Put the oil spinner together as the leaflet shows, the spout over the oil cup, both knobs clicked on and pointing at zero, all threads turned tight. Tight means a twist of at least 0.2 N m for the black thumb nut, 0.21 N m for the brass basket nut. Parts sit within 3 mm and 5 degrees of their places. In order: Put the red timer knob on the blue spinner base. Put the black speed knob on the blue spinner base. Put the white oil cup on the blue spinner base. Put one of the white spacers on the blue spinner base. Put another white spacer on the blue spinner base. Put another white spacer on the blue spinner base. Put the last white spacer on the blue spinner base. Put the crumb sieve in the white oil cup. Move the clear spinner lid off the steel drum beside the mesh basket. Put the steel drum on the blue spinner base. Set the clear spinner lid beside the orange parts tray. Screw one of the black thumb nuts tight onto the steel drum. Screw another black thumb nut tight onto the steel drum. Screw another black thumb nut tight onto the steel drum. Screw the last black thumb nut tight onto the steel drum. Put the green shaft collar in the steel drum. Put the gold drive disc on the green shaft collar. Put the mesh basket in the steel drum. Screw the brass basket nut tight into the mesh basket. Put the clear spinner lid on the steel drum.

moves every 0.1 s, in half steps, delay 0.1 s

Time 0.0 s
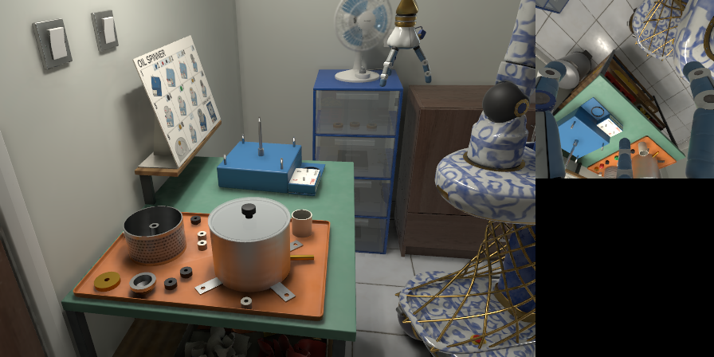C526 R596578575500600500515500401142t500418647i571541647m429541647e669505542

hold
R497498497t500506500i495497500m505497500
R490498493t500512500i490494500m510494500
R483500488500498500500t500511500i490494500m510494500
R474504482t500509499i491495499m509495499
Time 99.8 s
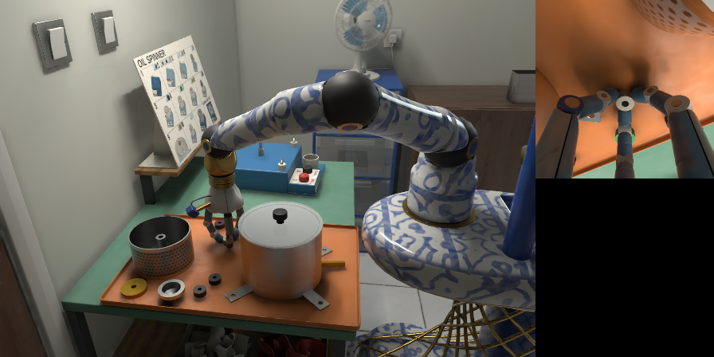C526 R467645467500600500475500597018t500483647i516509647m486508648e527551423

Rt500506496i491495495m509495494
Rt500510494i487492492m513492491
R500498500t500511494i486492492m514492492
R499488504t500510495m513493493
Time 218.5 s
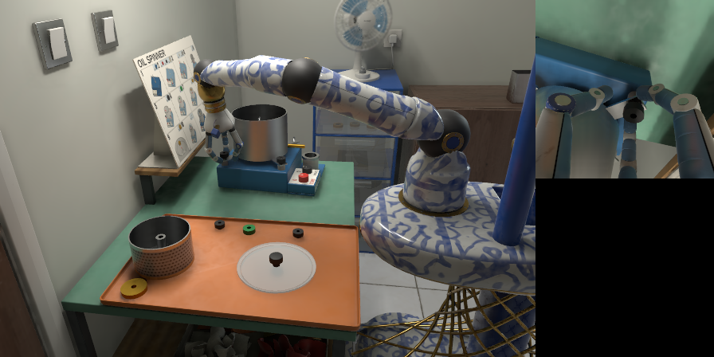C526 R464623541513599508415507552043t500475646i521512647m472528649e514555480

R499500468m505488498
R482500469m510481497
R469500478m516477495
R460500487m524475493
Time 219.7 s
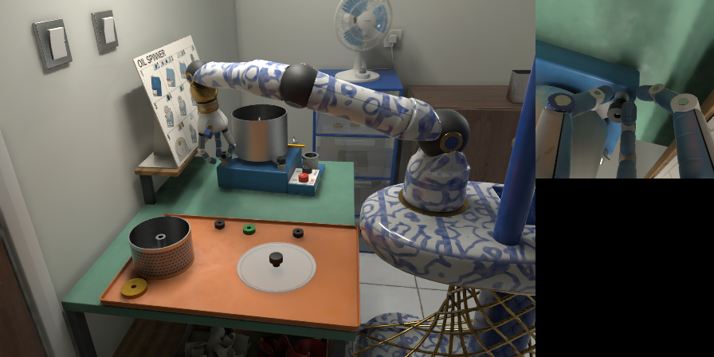C526 R459623543513599508415507551020t500475646i521512647m504502632e513559485

Rm481503511
Rm475506514
R505502506m470508516
R504494508m465511517
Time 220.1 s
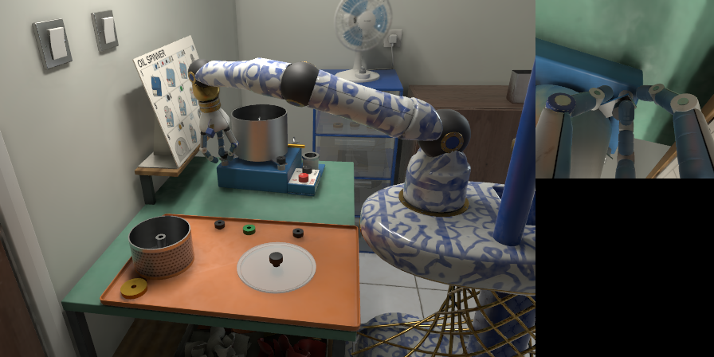C526 R459622542513599507415507552018t500475646i521512647m501501633e513558485

R505484510m460514517
R505478512m456516515
R507474517m453518513
R503488518m468515505
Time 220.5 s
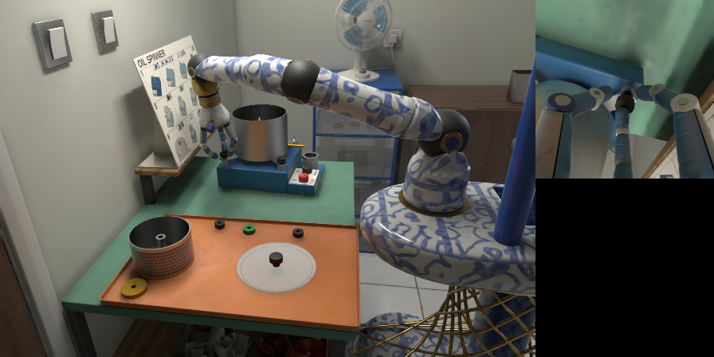C526 R460618544513599507415508552041t500475646i521512647m465513650e514557486

R498496518m502503499
R500510515m519496497
R500524506m521494497
R499526502e494516494
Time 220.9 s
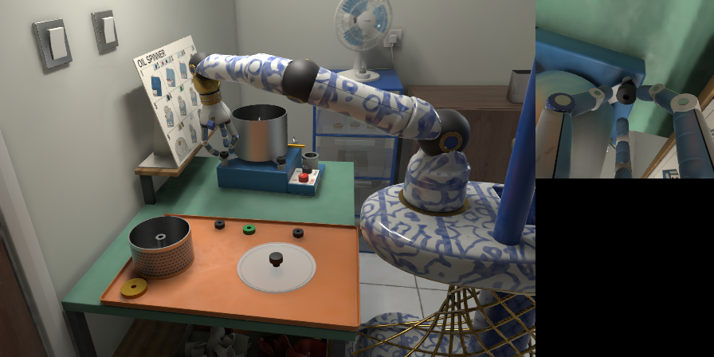C526 R460620546514599507415508552038t500475646i521512647m472515648e513558489

R500520500m506498498
R500512500m503499499
hold
Rm501500500
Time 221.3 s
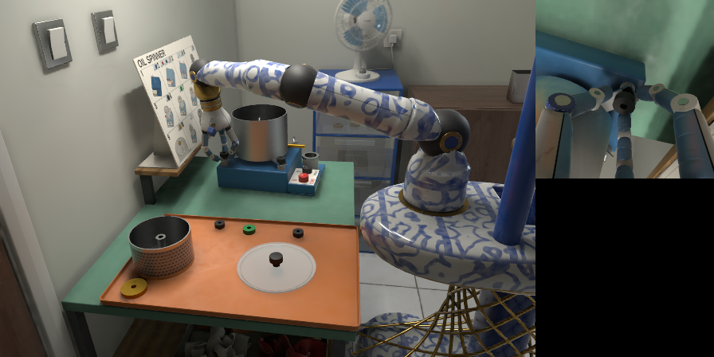C526 R460623547514599508415508552034t500475646i521512647m478513646e512560488

hold
R503498497
R516498484
R529496467
R526496462
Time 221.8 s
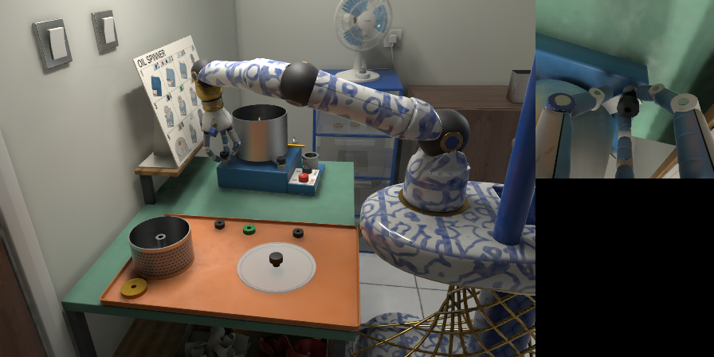C526 R463623543513599507415507552034t500475646i521512647m477513647e513557482

R515498465
R495500469
R479500474
R467502485m503501499
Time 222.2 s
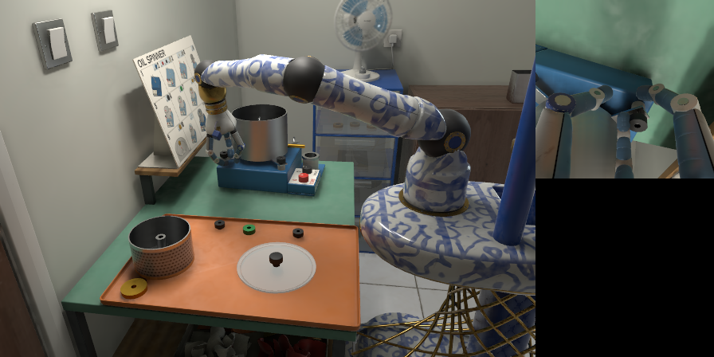C526 R463622537514599508415508552036t500475646i521512647m474509647e514555477

R458502495m505502499
R457502510m508508500
R466504523m506515502
R485506533m500515503
